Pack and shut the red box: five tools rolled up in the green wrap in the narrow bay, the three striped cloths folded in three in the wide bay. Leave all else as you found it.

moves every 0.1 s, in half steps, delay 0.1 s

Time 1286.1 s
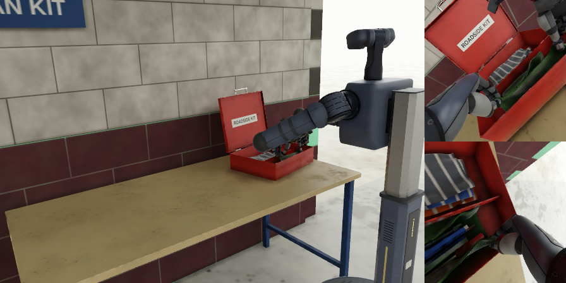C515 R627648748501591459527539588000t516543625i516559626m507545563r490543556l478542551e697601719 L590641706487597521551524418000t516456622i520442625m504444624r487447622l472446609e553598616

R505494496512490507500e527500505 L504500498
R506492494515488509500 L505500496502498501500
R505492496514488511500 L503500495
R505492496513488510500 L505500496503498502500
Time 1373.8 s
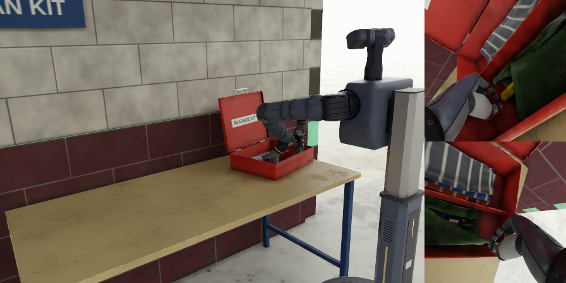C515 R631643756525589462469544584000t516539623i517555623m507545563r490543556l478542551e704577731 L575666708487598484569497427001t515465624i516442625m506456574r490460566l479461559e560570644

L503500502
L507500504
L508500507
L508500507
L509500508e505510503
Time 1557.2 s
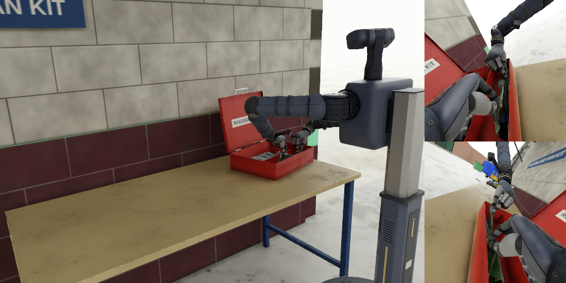C515 R620646736474592469420462454000t515541625i522555626m507545563r490543556l478542551e715597723 L597641713533593517464530412000t515461625i516448626m507455563r489457556l478458551e545559624

L498504503
L496504502
L495502504
L497502505
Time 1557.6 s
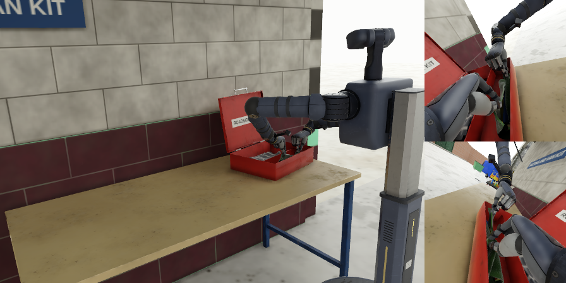C515 R620646736474592469420462454000t515541625i522555626m507545563r490543556l478542551e715597723 L596642714533593517464530412000t515461625i516448626m507455563r489457556l478458551e545560624

L498504503
L498504503
L498504503
L500504504
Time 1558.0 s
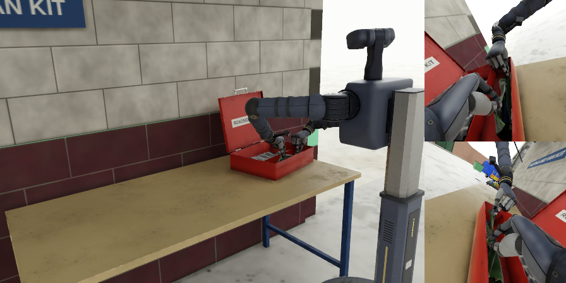C515 R620646736474592469420462454000t515541625i522555626m507545563r490543556l478542551e715597723 L595642715533593518464530412000t515461625i516448626m507455563r489457556l478458551e545561625

L500506504
L498506503
L498506503
L498504503
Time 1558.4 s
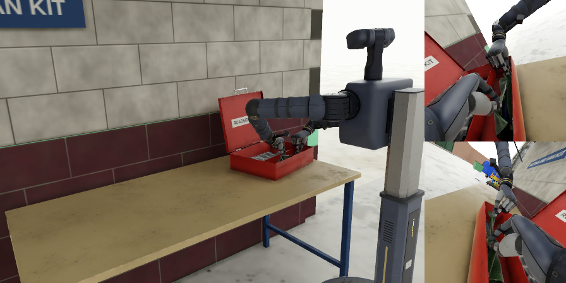C515 R620646736474592469420462454000t515541625i522555626m507545563r490543556l478542551e715597723 L595644716533593518464530412000t515461625i516448626m507455563r489457556l478458551e546562626

L500504504
L499504506
L497504505
L498504503
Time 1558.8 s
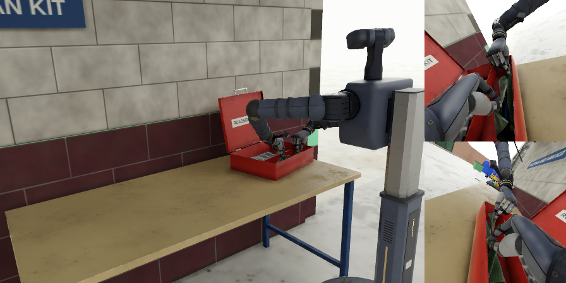C515 R620646736474592469420462454000t515541625i522555626m507545563r490543556l478542551e715597723 L594645718533593517464530412000t515461625i516448626m507455563r489457556l478458551e547563627

L500504504
L500504504
L498506503
L498506503
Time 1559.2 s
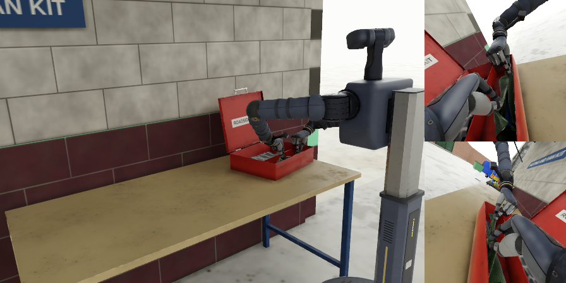C515 R620646736474592469420462454000t515541625i522555626m507545563r490543556l478542551e715597723 L594646719533593518464530412000t515461625i516448626m507455563r489457556l478458551e547564628

L500504504
L500502504
hold
L499500502
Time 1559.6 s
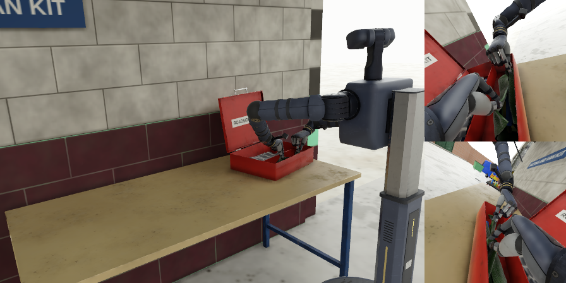C515 R620646736474592469420462454000t515541625i522555626m507545563r490543556l478542551e715597723 L594647719533593517464530412000t515461625i516448626m507455563r489457556l478458551e548565628

hold
hold
hold
hold
